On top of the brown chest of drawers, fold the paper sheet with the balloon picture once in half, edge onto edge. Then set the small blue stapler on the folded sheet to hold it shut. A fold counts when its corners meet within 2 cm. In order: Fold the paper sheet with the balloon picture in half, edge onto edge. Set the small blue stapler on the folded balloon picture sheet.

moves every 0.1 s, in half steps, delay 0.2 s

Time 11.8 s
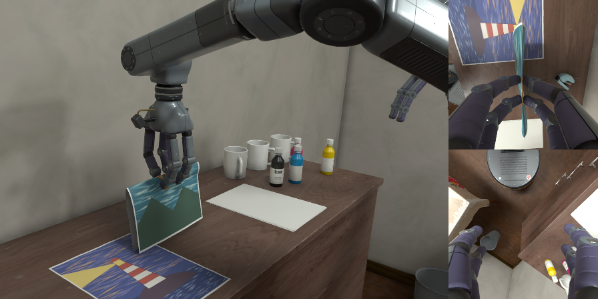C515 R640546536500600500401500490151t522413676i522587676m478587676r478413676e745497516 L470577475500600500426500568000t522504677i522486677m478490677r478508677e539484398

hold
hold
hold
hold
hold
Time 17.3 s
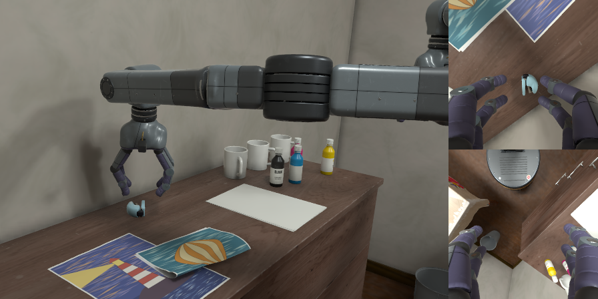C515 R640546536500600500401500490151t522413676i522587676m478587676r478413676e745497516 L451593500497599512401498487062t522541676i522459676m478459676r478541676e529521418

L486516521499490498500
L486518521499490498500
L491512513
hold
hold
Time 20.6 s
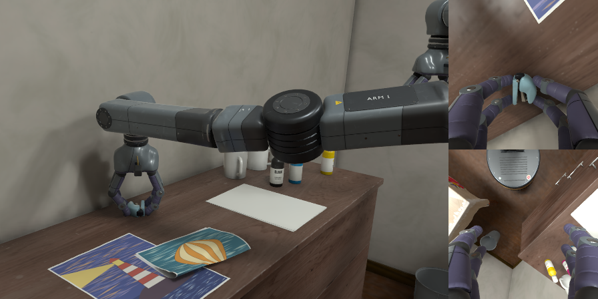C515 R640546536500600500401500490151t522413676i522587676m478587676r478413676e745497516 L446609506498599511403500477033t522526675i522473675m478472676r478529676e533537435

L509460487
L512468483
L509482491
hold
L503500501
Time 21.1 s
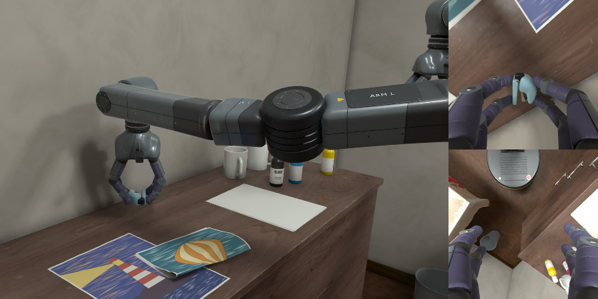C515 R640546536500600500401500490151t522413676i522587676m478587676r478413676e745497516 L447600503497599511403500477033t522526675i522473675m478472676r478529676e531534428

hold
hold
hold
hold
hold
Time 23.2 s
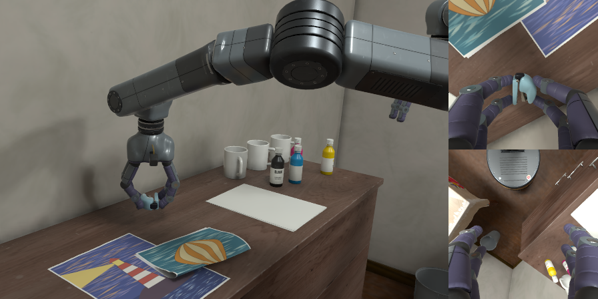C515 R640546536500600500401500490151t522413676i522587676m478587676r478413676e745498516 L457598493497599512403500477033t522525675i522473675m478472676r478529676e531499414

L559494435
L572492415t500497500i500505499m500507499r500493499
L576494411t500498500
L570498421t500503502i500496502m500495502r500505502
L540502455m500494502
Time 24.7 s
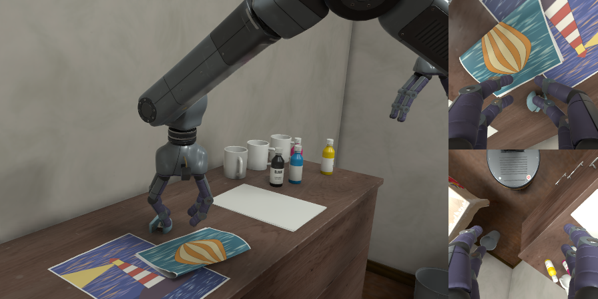C515 R640546536500600500401500490151t522413676i522587676m478587676r478413676e745498516 L477597470498599510401500483044t522532676i522469676m478469676r478531676e542476399

L464500549491528500500
L473498536494522501500
L482498522496514502500
L493500513
L500500504501502502500
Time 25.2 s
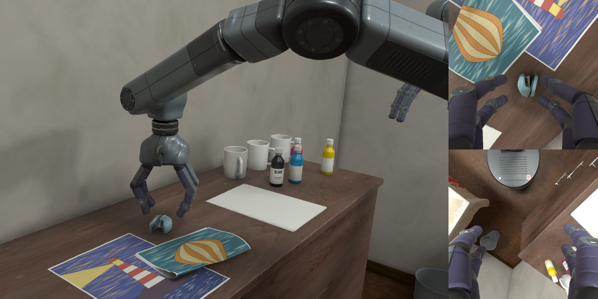C515 R640546536500600500401500490151t522413676i522587676m478587676r478413676e745498516 L467598483501600501401501511061t522540676i522460676m478460676r478540676e534491411

L500498500
hold
L500502500500502500500
L499514503500508500500
L497526504500514500500
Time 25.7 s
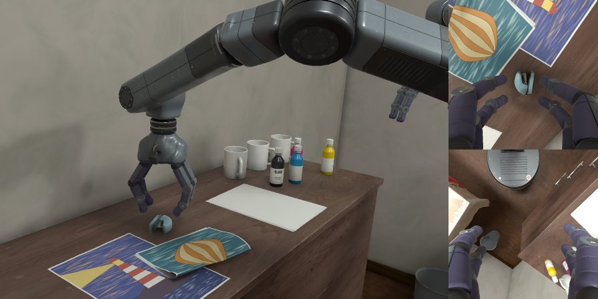C515 R640546536500600500401500490151t522413676i522587676m478587676r478413676e745498516 L466598484500600501401500513061t522540676i522460676m478460676r478540676e533491412

L497536504500512500500
L499540503
L500536500
L502526499
L502516499
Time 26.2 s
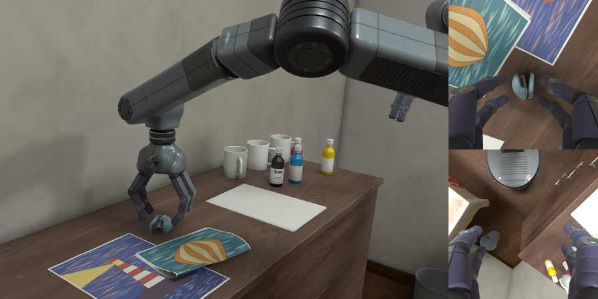C515 R640546536500600500401500490151t522413676i522587676m478587676r478413676e745498516 L466605485500600500402500521061t522540676i522460676m478460676r478540676e532497413

L502510499
L500504500
hold
L500500500
hold
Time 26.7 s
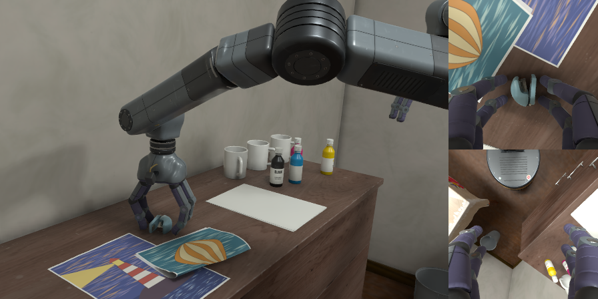C515 R640546536500600500401500490151t522413676i522587676m478587676r478413676e745498516 L466610485500600501402500521061t522540676i522460676m478460676r478540676e531499413

Lt500496500i500504500m500504500r500496500
Lt500488500i500512500m500512500r500488500
Lt500488500i500512500m500512500r500488500
Lt500497500i500503500m500503500r500497500
Lt500496499i500506499m500506499r500494499
Lt500494498i500509498m500508498r500492498
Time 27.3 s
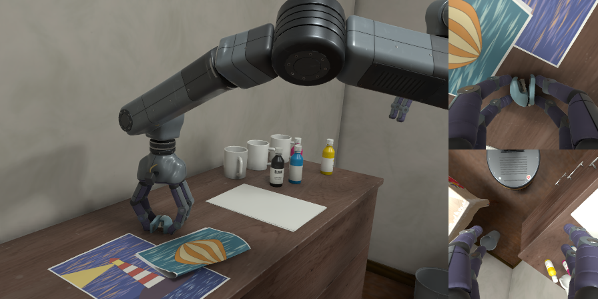C515 R640546536500600500401500490151t522413676i522587676m478587676r478413676e745498516 L466610485500600501402500521041t522529676i522469676m478470676r478530676e531499413

L500498500t500493498i500510498r500491498
L500492500m500506499
L502482499i500510498m500504499
L503468496
L505458493
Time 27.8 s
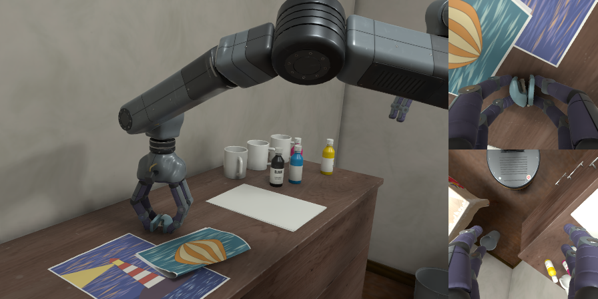C515 R640546536500600500401500490151t522413676i522587676m478587676r478413676e745498516 L466609485500600501402500521038t522528675i522470676m478475675r478527675e531499413

L509458491i500509498
L512466487
L508482489
hold
hold
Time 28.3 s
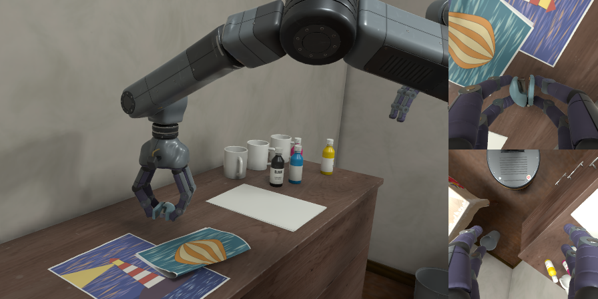C515 R640546536500600500401500490151t522413676i522587676m478587676r478413676e745498516 L467599482500600501402499521038t522528675i522471676m478475675r478527675e534491411

hold
hold
hold
L503498501
L501498502
L501498502
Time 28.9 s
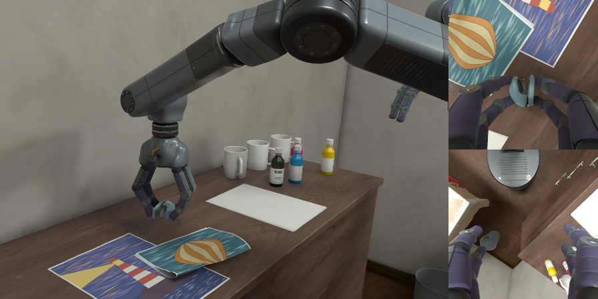C515 R640546536500600500401500490151t522413676i522587676m478587676r478413676e745498516 L468599482500600501402500521038t522528675i522471676m478475675r478527675e534490411

hold
hold
hold
L514498479
L532496457
L547492437
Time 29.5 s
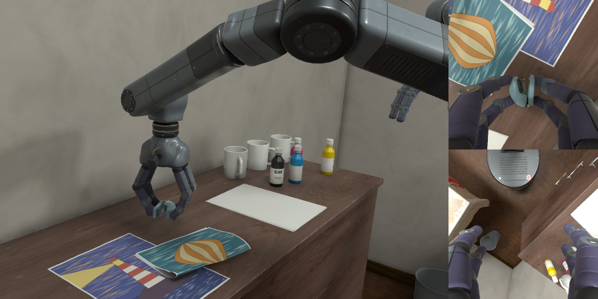C515 R640546536500600500401500490151t522413676i522587676m478587676r478413676e745498516 L468599483500600501402500521038t522528675i522471676m478475675r478527675e534490411

L558494424
L559502421
L552512429
L536528451
L520542472
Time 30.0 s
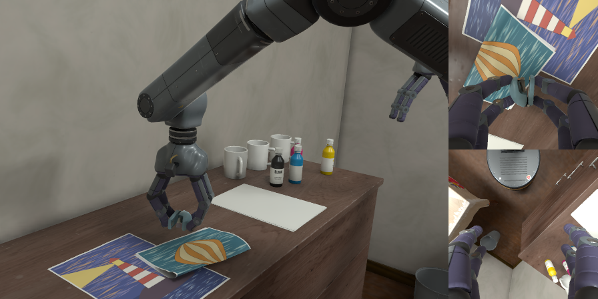C515 R640546536500600500401500490151t522413676i522587676m478587676r478413676e745498516 L480599466499600501402499521038t522528675i522471676m478475675r478527675e542476400

L508542489
L503532496
L500518500
L500506500
hold
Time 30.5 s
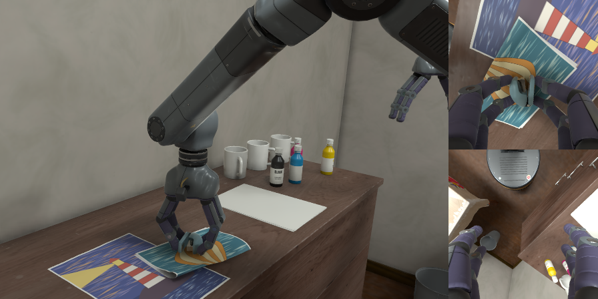C515 R640546536500600500401500490151t522413676i522587676m478587676r478413676e745498516 L486608458500600501402500521038t522528675i522471676m478475675r478527675e543476397

L500500500
hold
hold
Lt500494499m500504499
Lt500499500i500504499m500499500r500498500
Lt500508501i500495500m500490501r500507501
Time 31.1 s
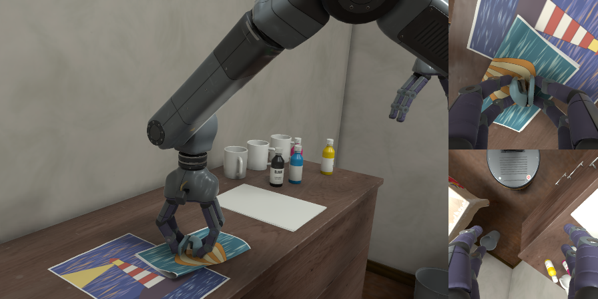C515 R640546536500600500401500490151t522413676i522587676m478587676r478413676e745498516 L485609458500600501402500521038t522528675i522471676m478475675r478527675e542476398

Lt500513500i500489500m500484501r500513501
Lt500512500i500488500r500514500
Li500492500r500508500
Lt500502500
Li500499500
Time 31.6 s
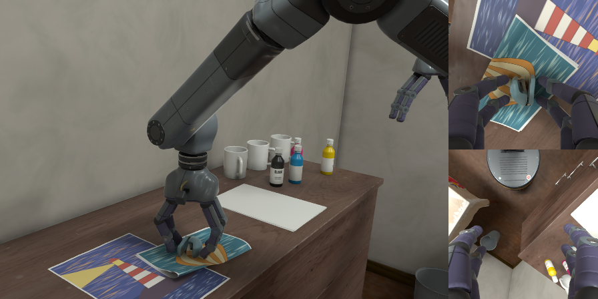C515 R640546536500600500401500490151t522413676i522587676m478587676r478413676e745498516 L485609458500600501402500521059t522539676i522462676m478462676r478538676e542476398

L502498499m500499500
L502488499
L500474500
L500456500
L502440499
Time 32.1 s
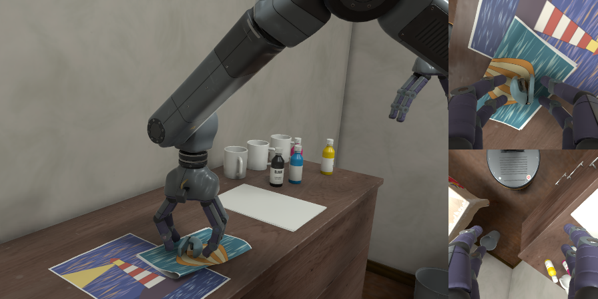C515 R640546536500600500401500490151t522413676i522587676m478587676r478413676e745498516 L485608458500600501402500521063t522541676i522459676m478459676r478541676e543476397

L501424502
L500414500e529470481
L500418500e527474482
L502430499e522478487
L500452500
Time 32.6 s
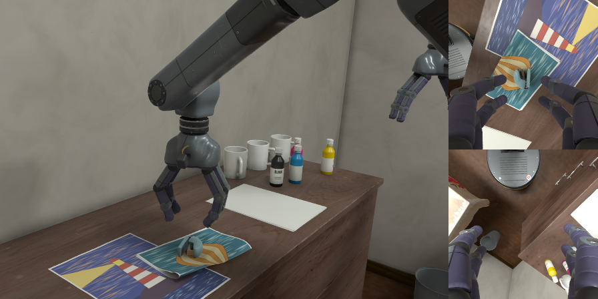C515 R640546536500600500401500490151t522413676i522587676m478587676r478413676e745498516 L485589458500600501402499521064t522542676i522459676m478459676r478541676e549468394

L500472500
L500488500
hold
hold
hold
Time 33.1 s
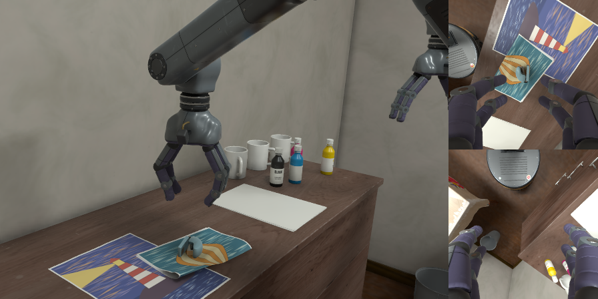C515 R640546536500600500401500490151t522413676i522587676m478587676r478413676e745498516 L485579458500600501402500521064t522542676i522459676m478459676r478541676e553464391

hold
hold
hold
hold
L500500500
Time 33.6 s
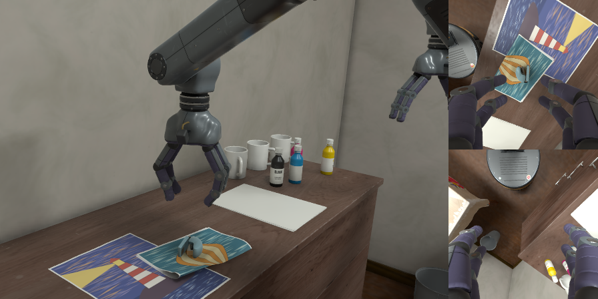C515 R640546536500600500401500490151t522413676i522587676m478587676r478413676e745498516 L485579458500600501402500521064t522542676i522459676m478459676r478541676e553464391

hold
hold
hold
hold
hold
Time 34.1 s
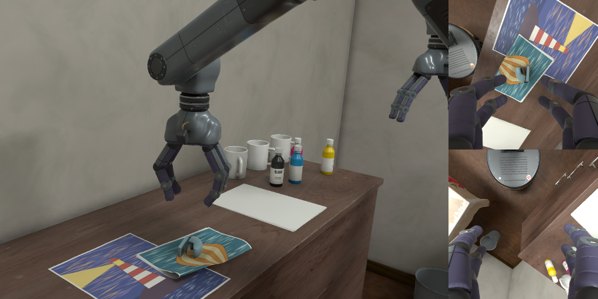C515 R640546536500600500401500490151t522413676i522587676m478587676r478413676e745498516 L485579458500600501402500521064t522542676i522459676m478459676r478541676e553464391

done
